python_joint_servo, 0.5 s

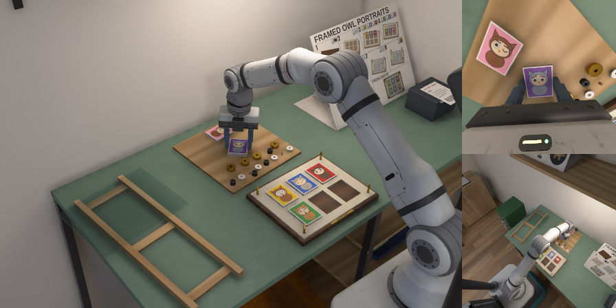R joints -3 49 73 0 58 44, 720 31 25, 0 1 -100, -66 -75 0, 55. Torso joints 508. Base. Camera -319 810 1032, 63 -46 -63, -58 -81 0
arm.servo_j([-0.044, 0.854, 1.275, 0.007, 1.013, 0.761])
arm.gripper.move(0.055)
torso.move(0.508)
base.move(0.000, 0.000, 0.000)

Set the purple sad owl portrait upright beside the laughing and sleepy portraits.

arm.servo_j([-0.039, 0.714, 1.390, 0.007, 1.038, 0.685])
arm.gripper.move(0.044)
